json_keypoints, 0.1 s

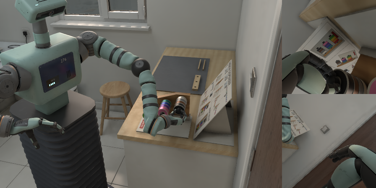R 398 -304 339, 35 36 -87, 61 61 50, 81, tips 13 -10 103, 18 89 104, 3 90 105. L 534 310 128, -33 94 5, -89 -33 31, 13, tips 12 -24 104, 17 -48 105, 3 -50 105. Base. Camera 1035 -660 875, -52 69 -51, 82 58 -5
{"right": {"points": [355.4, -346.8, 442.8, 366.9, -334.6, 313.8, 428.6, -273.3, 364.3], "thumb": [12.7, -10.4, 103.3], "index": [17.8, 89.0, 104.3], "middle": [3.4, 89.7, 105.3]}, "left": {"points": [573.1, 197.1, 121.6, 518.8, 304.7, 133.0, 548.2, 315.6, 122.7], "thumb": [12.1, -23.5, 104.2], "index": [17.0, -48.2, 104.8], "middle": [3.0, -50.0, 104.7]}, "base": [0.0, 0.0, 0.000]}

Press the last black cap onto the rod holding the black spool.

{"right": {"points": [355.2, -346.3, 443.0, 366.7, -334.2, 314.0, 428.4, -272.9, 364.5], "thumb": [12.6, -10.3, 103.3], "middle": [3.4, 89.6, 105.3]}, "left": {"points": [571.6, 204.0, 124.4, 522.0, 313.3, 134.0, 540.2, 320.2, 127.6], "thumb": [12.5, -39.3, 99.1], "index": [16.7, -38.9, 101.2], "middle": [3.5, -44.3, 102.5]}}
